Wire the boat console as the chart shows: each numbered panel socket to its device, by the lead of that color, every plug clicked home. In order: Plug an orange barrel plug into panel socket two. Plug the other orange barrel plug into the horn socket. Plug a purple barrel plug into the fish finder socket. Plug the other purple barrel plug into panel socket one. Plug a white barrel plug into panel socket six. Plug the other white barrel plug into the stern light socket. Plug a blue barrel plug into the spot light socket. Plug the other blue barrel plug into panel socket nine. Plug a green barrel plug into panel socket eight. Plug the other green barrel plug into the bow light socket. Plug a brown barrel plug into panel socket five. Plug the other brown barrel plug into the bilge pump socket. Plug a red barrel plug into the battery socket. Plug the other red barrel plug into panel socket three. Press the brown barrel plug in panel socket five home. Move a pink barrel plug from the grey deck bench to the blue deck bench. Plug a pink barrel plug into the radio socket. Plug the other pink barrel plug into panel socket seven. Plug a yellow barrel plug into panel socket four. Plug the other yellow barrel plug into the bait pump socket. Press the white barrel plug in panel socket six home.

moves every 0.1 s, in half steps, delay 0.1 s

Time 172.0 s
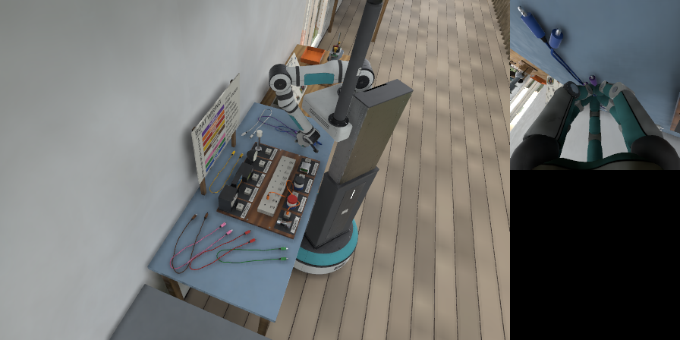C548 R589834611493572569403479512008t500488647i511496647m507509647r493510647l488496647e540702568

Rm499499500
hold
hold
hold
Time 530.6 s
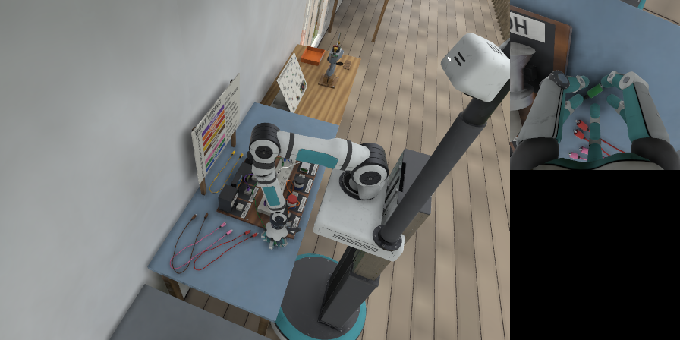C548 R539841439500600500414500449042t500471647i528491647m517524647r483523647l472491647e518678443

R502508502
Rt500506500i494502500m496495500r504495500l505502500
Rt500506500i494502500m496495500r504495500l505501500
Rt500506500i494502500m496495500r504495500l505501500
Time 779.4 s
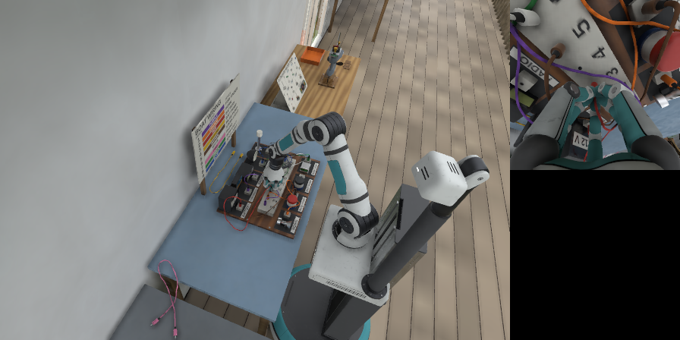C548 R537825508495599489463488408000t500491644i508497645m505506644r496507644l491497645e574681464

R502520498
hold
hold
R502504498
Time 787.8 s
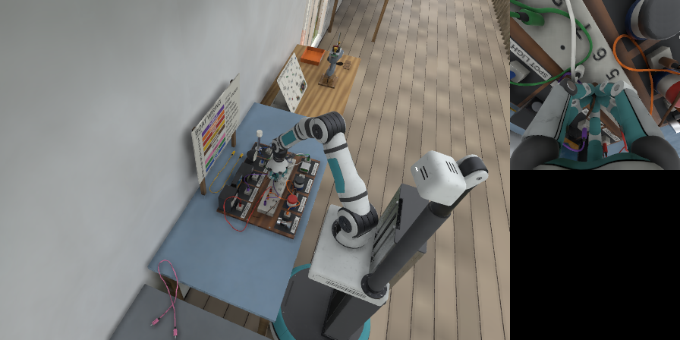C548 R544826527500600500463500407013t500484646i514496645m508511645r492511645l485496645e576685470

R502492498t500494500i505498501m503505501r497504501l495498501
R502490500t500496500i501500500m501501500l499499500
R502488500
R502482500t500499500
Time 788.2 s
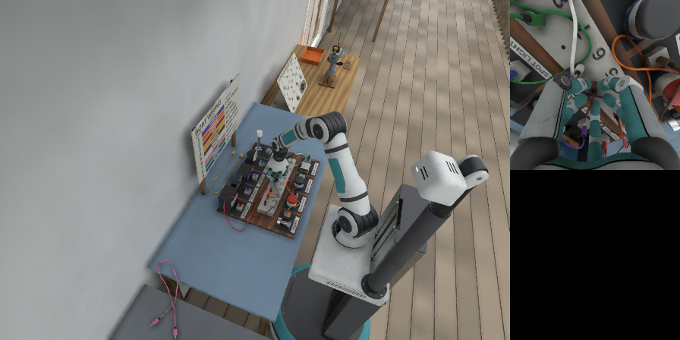C548 R544824527500600500463500407029t500476647i521493647m513518646r487518647l479493646e577684469

R502472498t500502500
R502462498t500503500
R500452498t500499500i503499500m502503500r498503500l497499500
R496436491505504503500t500494500i506498500m504506500r496506500l493498500
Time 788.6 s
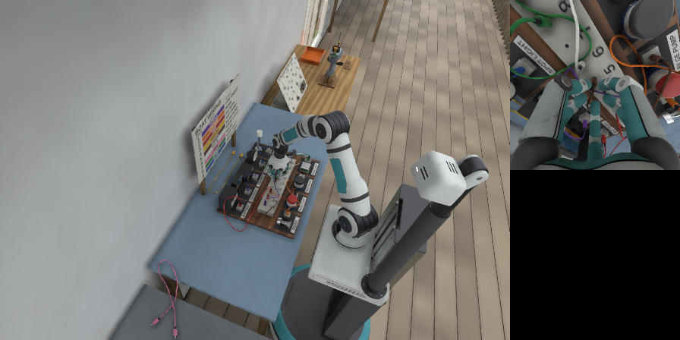C548 R544816527500600500463500407029t500477647i521493646m513518646r487518647l479493646e579680465

R489422476507508505500i506498500
R477418449505514505500
R464424423503518504500
R454438405500520502500
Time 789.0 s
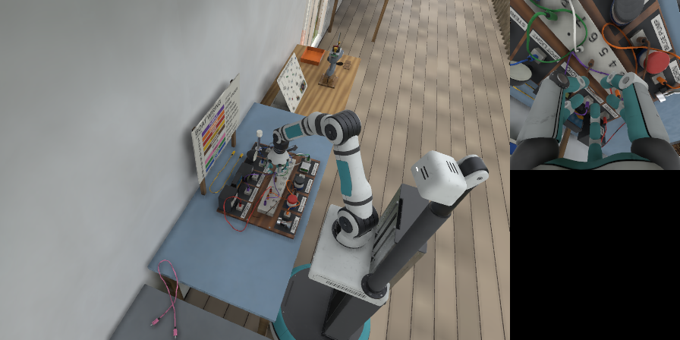C548 R540801519497600504455503411041t500471647i527492646m517523646r484523647l473491646e582672455

R448452396498520502500
R446468392496522501500
R445482390494526499500
R443490388491528498500
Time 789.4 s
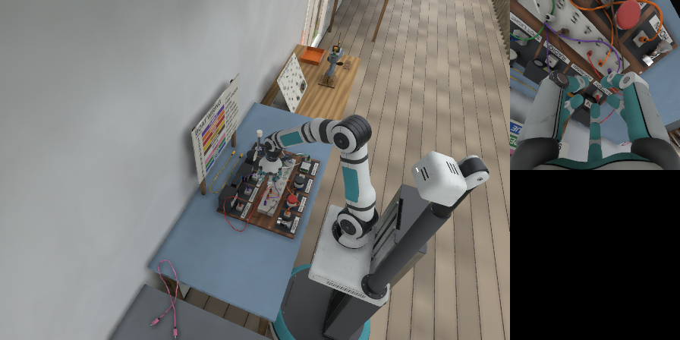C548 R529792496497600504441502419041t500471647i527491646m517523646r483523647l473491646e584664439

R443492388493528497500
R443494388493526497500
R443494388495526497500
R441496389496524499500
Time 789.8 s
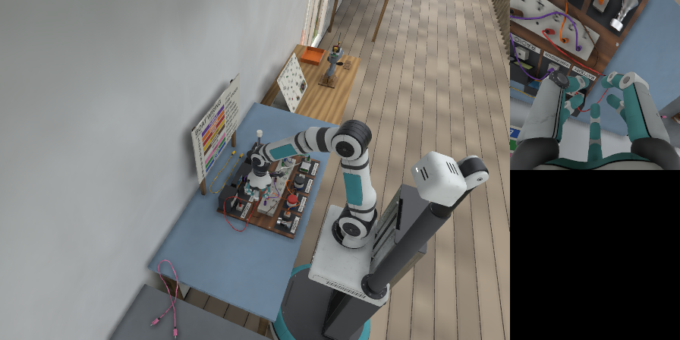C548 R516790472500600501426501433041t500471647i527491646m517523646r483523647l472491646e583662430

R441498389496524499500
R441498391498524498500
R439498391498522498500
R439500389498520498500
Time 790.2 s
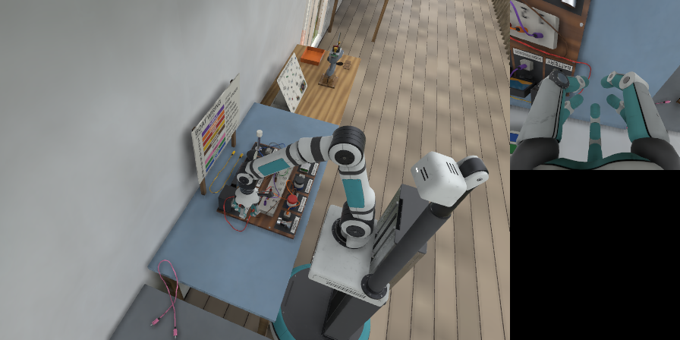C548 R501790444502600500414502450041t500471647i527491646m517523646r483523647l472491646e576663422

R439502389500520498500
R437506391500518500500
R438512393498514500500
R441514397498504502500
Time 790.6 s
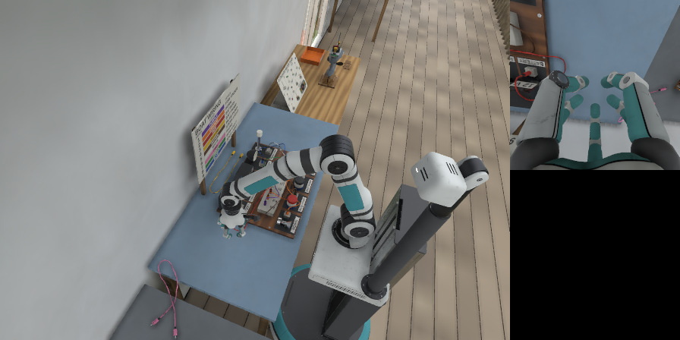C548 R489791422504600501408503461041t500471647i527491646m517523646r483523647l472491646e570666417

R444516403499494504500
R450516414499488504500
R456514429499486504500
R465512443499488504500
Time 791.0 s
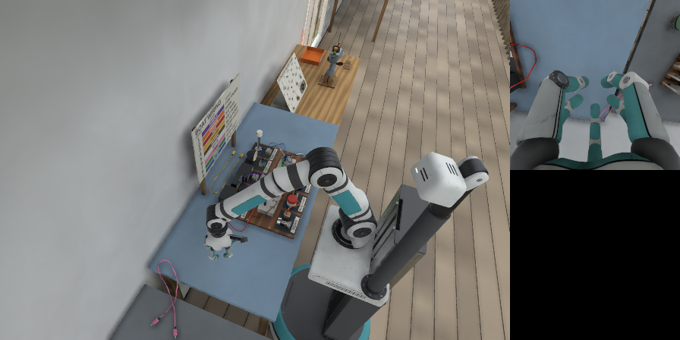C548 R477794402502600501410502456041t500471647i527491646m517523646r483523647l472491646e560671410

R476508458498490502500
R488504478498494502500
hold
hold
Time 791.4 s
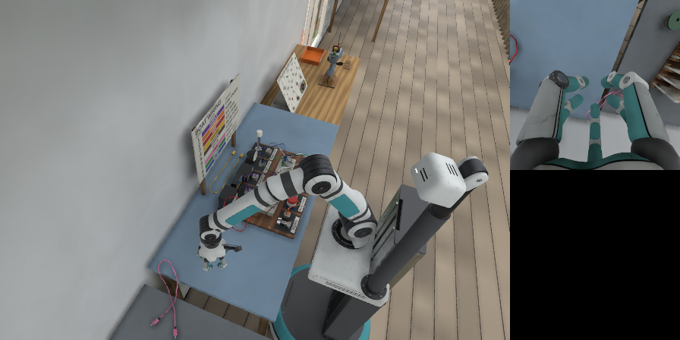C548 R473796394500600501413501451041t500471647i527491646m517523646r483523647l472491646e555675406

hold
R502498500
hold
R502498502
hold
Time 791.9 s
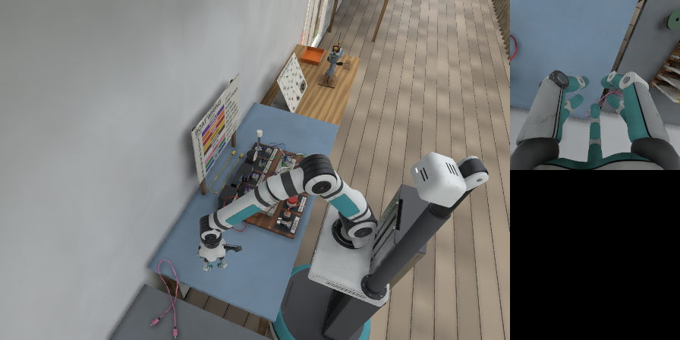C548 R473796394500600500413500451041t500471647i527491646m517523646r483523647l472491646e555675406

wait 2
B503499500
B510496500
B521492500
B531488500
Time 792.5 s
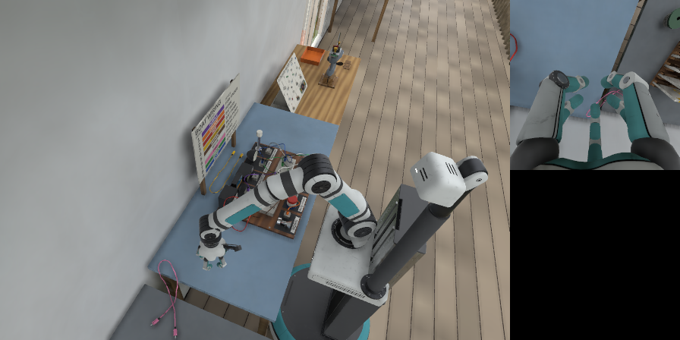C548 R472796395500600501413500451041t500471647i527491646m517523646r483523647l472491646e554675407

R497500507 B538485501
B543483501
B544483500
B542483500
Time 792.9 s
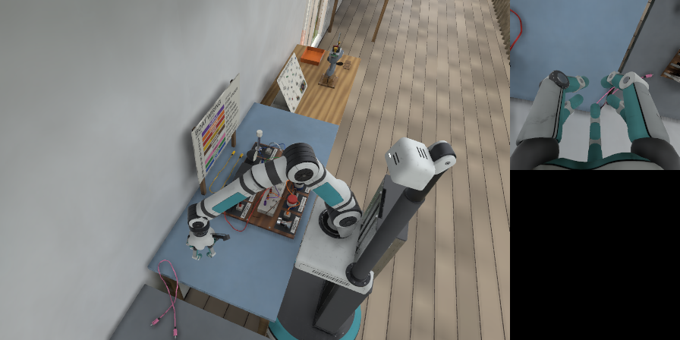C548 R457796409500600500413500451041t500471647i527491646m517523646r483523647l472491646e538675423

B538485501
B531488501
B521492500
B510496500
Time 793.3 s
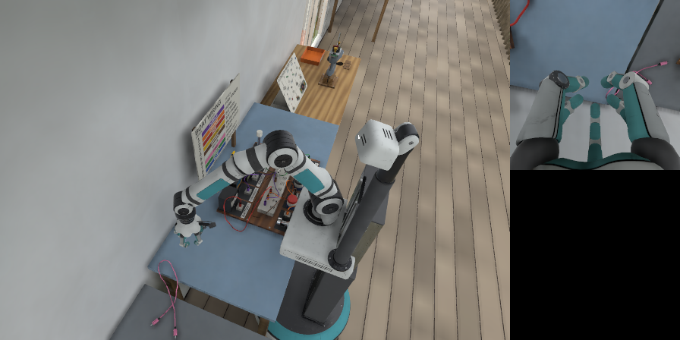C548 R446796420500600500413500451041t500471647i527491646m517523646r483523647l472491646e529674431

hold
hold
hold
hold
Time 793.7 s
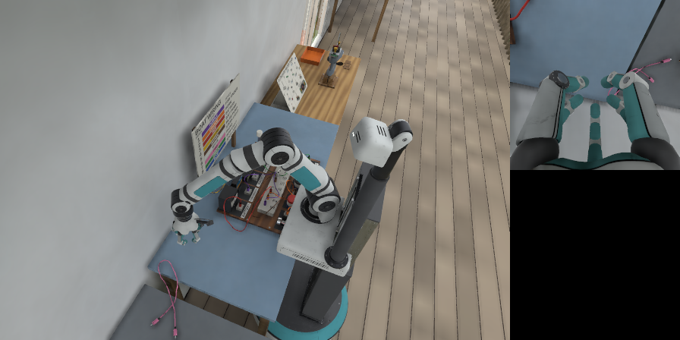C548 R444796421500600500413500451041t500471647i527491646m517523646r483523647l472491646e527674433

hold
hold
hold
R492498479500496502500
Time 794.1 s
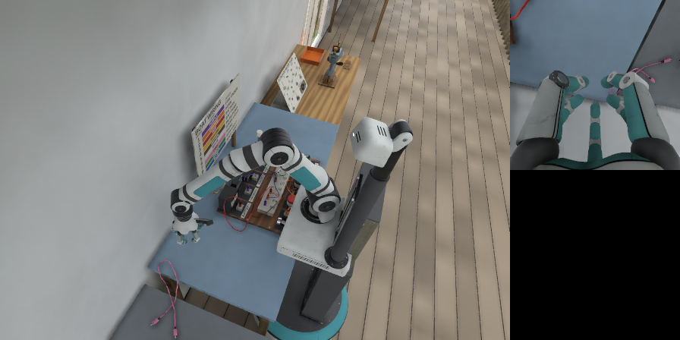C548 R444796421500600500413500451041t500471647i527491646m517523646r483523647l472491646e526675433

R482500457499494504500
R473504440499494504500
R466510427499496504500
R460516414499500506500
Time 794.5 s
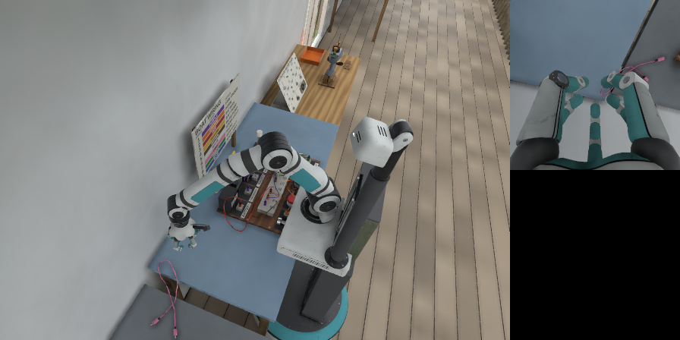C548 R439797411498600500415498447041t500471647i527491646m517523646r483523647l472491646e522679428

R456522406497504507500
R454528405495506507500
R454532405496508509500
R456538404496510509500
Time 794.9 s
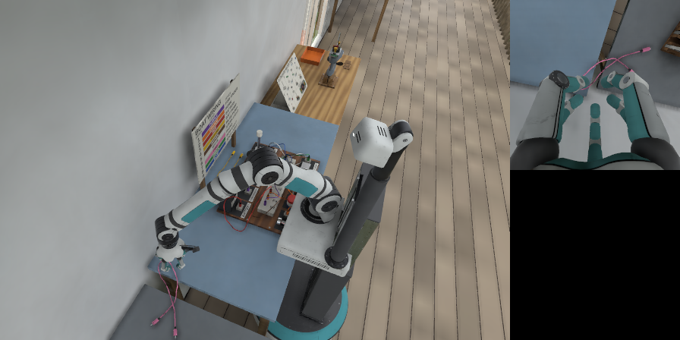C548 R428803390494600498414494450041t500471647i527491646m517523646r483523647l472491646e515689418

R456542406495510507500
R458552412495506507500
R461562420495500507500
R467566429495496507500
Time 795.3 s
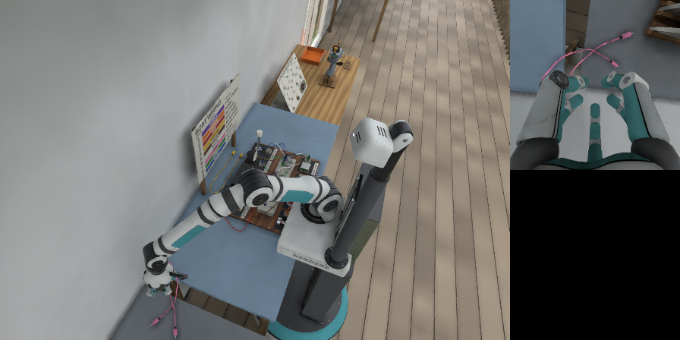C548 R419812371489599497411489455041t500471647i527491646m517523646r483523647l472491646e509701410

R472564438495494507500
R477556449497494507500
R481546461497496507500
R490526479
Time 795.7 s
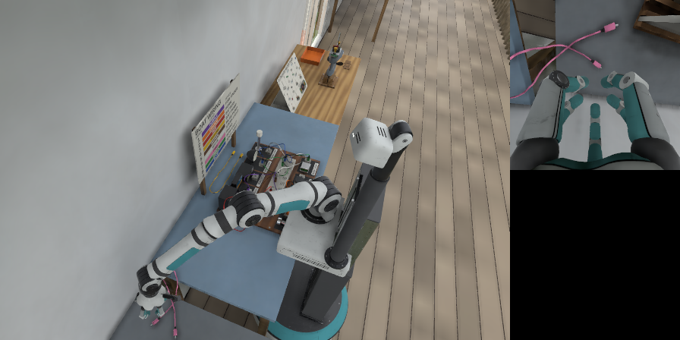C548 R413826357486599494413485452041t500471647i527491646m517523646r483523647l472491646e503719402

hold
hold
hold
R502498502
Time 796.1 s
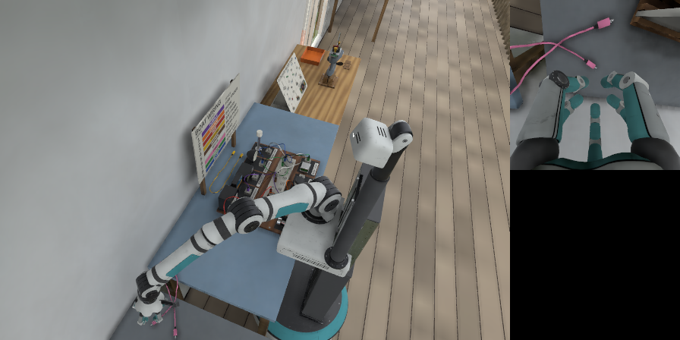C548 R411830354484599493414483452041t500471647i527491646m517523646r483523647l472491646e503724401

hold
hold
R503498504
hold
hold
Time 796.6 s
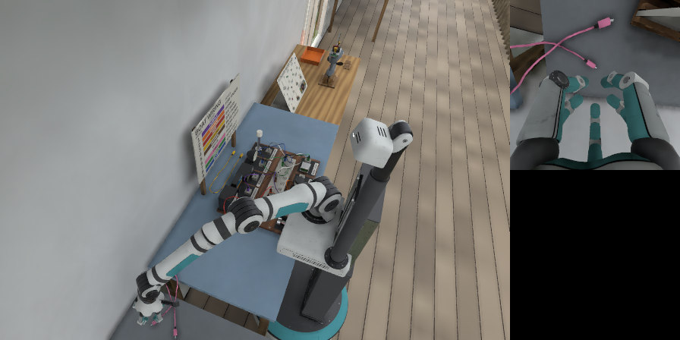C548 R411830354484598493414483452041t500471647i527491646m517523646r483523647l472491646e503724401

hold
R504500501
R504514501e500522498
R502532502e500542498
R502544502e498552498
R502544500e498550498
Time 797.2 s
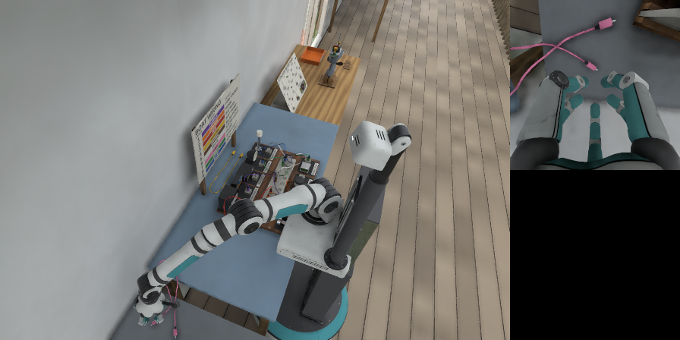C548 R411835354484599493414483452041t500471647i527491646m517523646r483523647l472491646e503728401

R502538500e500546498
R502534502e500542498
R502530502e500538500
R502524502e500536500
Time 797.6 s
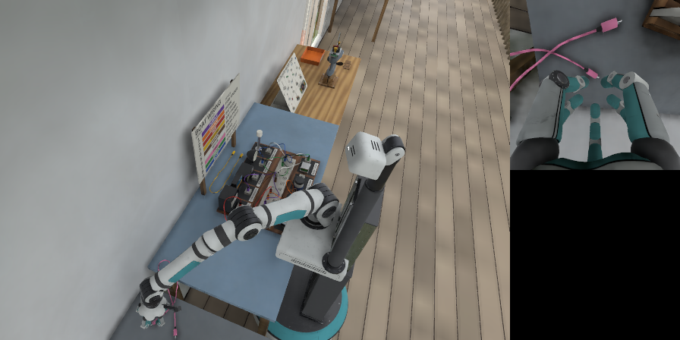C548 R411844354484599493414483452041t500471647i527491646m517523646r483523647l472491646e502737401

R502512502e502528500
hold
hold
hold
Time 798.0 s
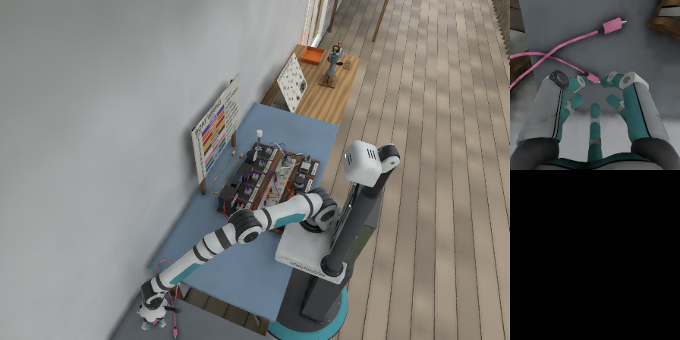C548 R411848354484598493414483452041t500471647i527491646m517523646r483523647l472491646e503741401

hold
R500522502500502500500
R498542502500506500500
R496552503500508500500
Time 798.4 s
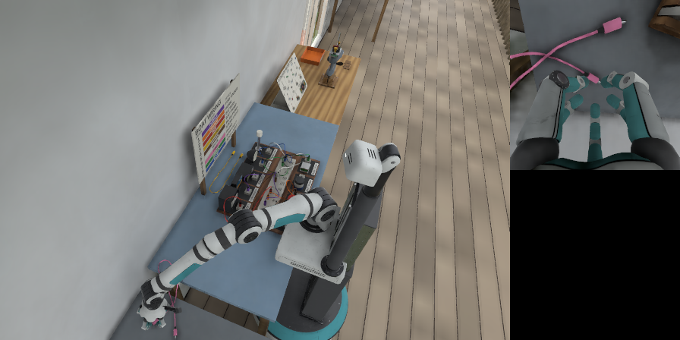C548 R411849354484599493414483453041t500471647i527491646m517523646r483523647l472491646e502743401

R494546503500506502500
R496536503
R500522502498502500500t500502500i499500500m500499500r501498500l501501500
R500512500t500505500i495501500m498497500r503495500l504502500
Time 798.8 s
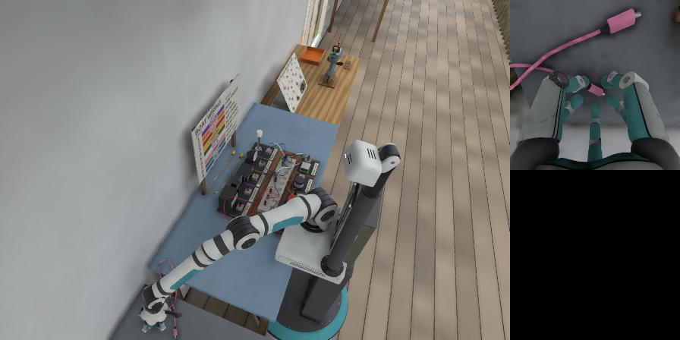C548 R409860355484599494412483456041t500471647i527491646m517523646r483523647l472491646e501752400

R500508500t500505500
Rt500504500i495501500m497497500r503495499l505501500
R502506502t500503501i495502500m497497500r503495500l505501500
Rt500503501i495502500m497497500r503496500l505501500
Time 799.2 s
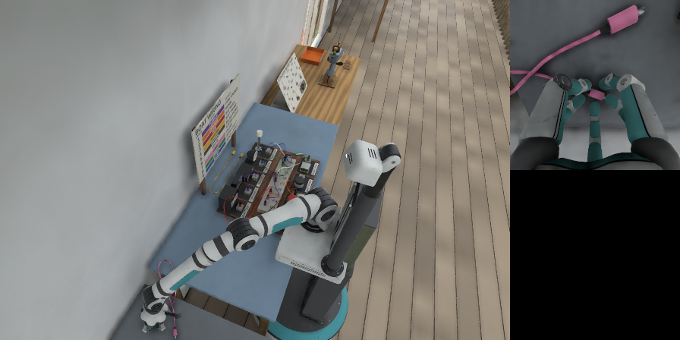C548 R409862354484599494411483457031t500478646i523492647m515520646r486519647l476493647e500755400

Rt500503501i495502500m498496500r503496500l505502500
Rt500503501i495502500m498496500r504496500l505502500
Rt500503501i495502500m501500500r503496500l501500500
Ri495502500m500501500r500500499
